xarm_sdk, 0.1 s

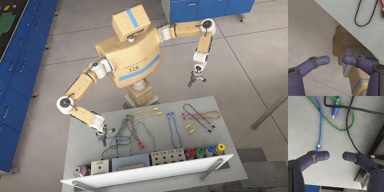R 280 -488 93, -5 -13 -99, 93 -36 0, 23, tips 0 -20 130, 0 19 131. L 337 294 172, -13 -3 -99, 24 -97 0, 21, tips 0 19 130, 0 -19 131. Base. Camera 878 -429 1312, -50 26 -83, 58 81 -9
right.set_servo_cartesian([279.5, -488.1, 93.1, -180.0, 8.2, 69.0])
right.set_gripper_position(152)
right.move_thumb(0.0, -19.8, 130.1)
right.move_index(0.0, 19.4, 130.8)
left.set_servo_cartesian([337.1, 293.6, 171.7, 180.0, 7.7, 13.8])
left.set_gripper_position(144)
left.move_thumb(0.0, 19.4, 130.2)
left.move_index(0.0, -18.6, 130.6)
base.move(0.0, 0.0, 0.0)

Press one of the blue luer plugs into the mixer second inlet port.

right.set_servo_cartesian([279.7, -487.7, 93.3, -180.0, 8.2, 69.0])
right.set_gripper_position(153)
right.move_thumb(0.0, -20.1, 130.2)
right.move_index(0.0, 19.4, 130.9)
left.set_servo_cartesian([337.3, 294.0, 171.5, 180.0, 7.7, 13.8])
left.set_gripper_position(145)
left.move_thumb(0.0, 19.6, 130.3)
left.move_index(0.0, -18.9, 130.8)
base.move(0.0, 1.0, -3.0)
